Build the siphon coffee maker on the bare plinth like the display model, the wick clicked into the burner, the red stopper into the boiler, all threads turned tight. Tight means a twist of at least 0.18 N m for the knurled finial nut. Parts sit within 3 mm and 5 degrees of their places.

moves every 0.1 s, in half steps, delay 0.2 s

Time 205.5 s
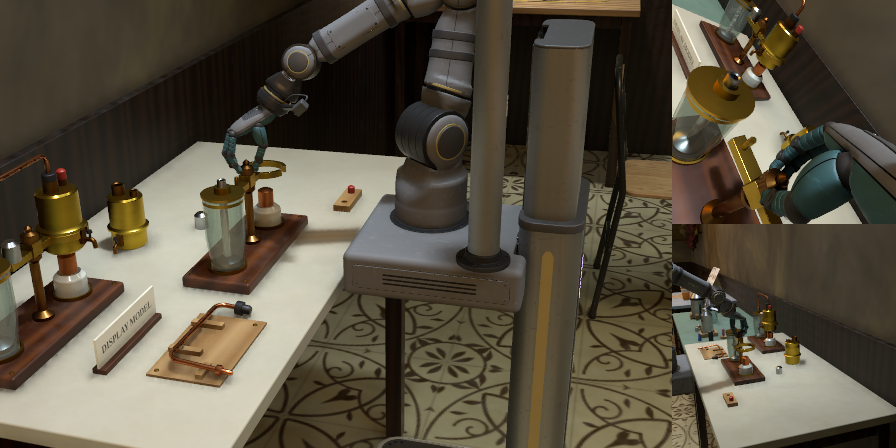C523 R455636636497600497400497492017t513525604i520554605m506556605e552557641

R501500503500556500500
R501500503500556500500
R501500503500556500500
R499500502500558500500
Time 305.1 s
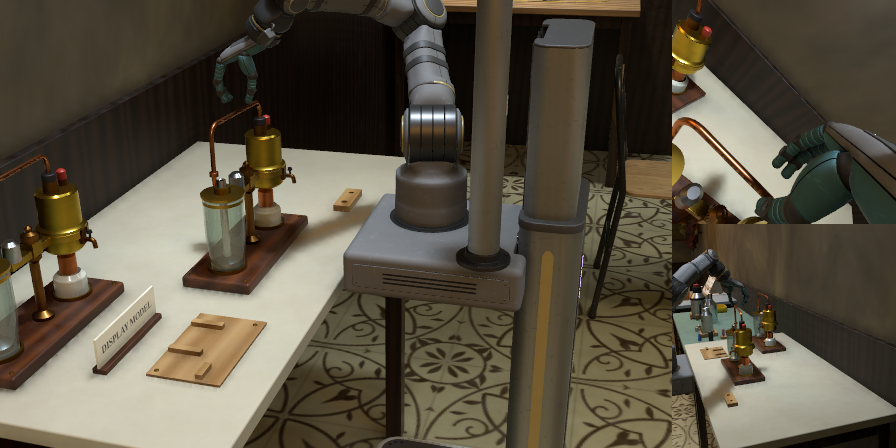C523 R453603634500600500406500535030t513518605i520561605m505561605e536577676

hold
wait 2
R500506500500498500500t500505500i500495500m500495500
R500512500
R499516502t500502500i500499500m500499500
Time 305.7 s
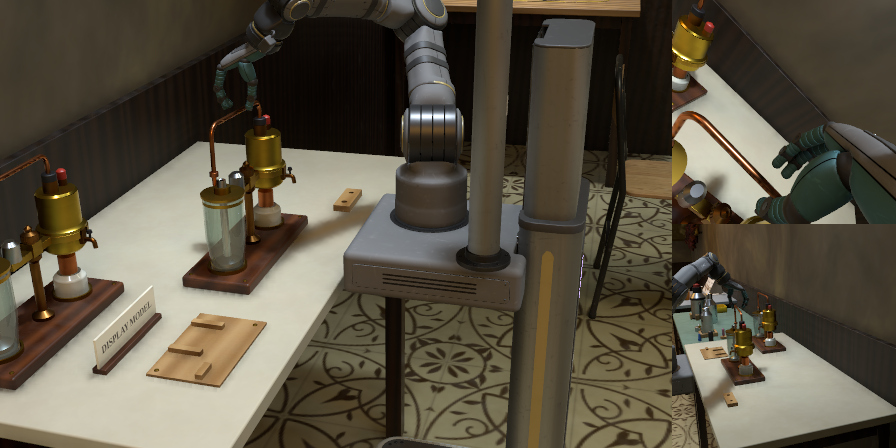C523 R453606634500600500406500535030t513518605i520561605m505561606e536578676

R499516502t500506499i500498500m500497499
R497512501t500501500m500499500
Rt500504499i500497499m500497499
Rt500499500i500499500m501500500
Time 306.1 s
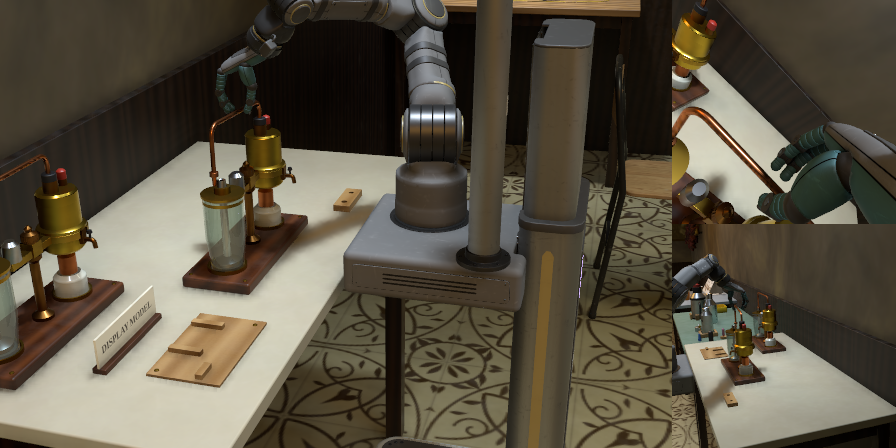C523 R453608634500600500406500535021t513523604i520557605m505556605e537578677

hold
Rm500501500
hold
Rt500504500i500495500m500495500
Rm500496500
Rt500504500i500495500m500496500
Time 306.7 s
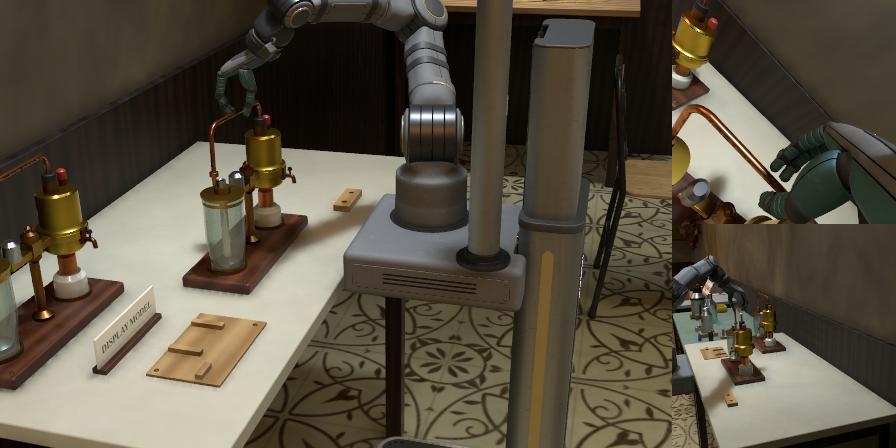C523 R453609633500600500406500535020t513523604i520556605m505556605e537578677

Rt500504500i500494500m500495500
Rt500504500i500495500
Ri500494500m500495500
Rt500504500i500494500m500495500
